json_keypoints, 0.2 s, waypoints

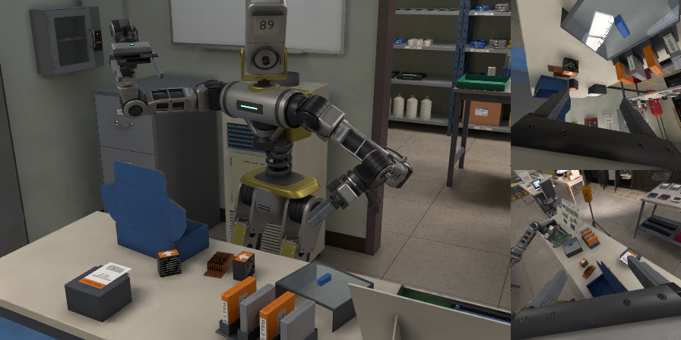R 460 -97 530, 28 78 -56, 94 -33 1, 110. L 360 460 210, 59 -48 -65, 76 60 25, 92. Base. Camera 1406 1251 791, -69 -65 -32, -68 73 -1
{"right": {"points": [426.7, -191.1, 597.0, 399.0, -75.9, 529.4, 521.7, -118.9, 530.8]}, "left": {"points": [289.1, 517.8, 288.1, 402.6, 493.7, 224.2, 317.4, 426.4, 196.6]}, "base": [0.0, 0.0, 0.000]}

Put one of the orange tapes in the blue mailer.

{"right": {"points": [426.7, -191.3, 597.0, 399.0, -76.0, 529.4, 521.6, -118.9, 530.7]}, "left": {"points": [314.2, 511.8, 276.0, 424.3, 479.1, 212.9, 339.2, 428.2, 178.3]}}
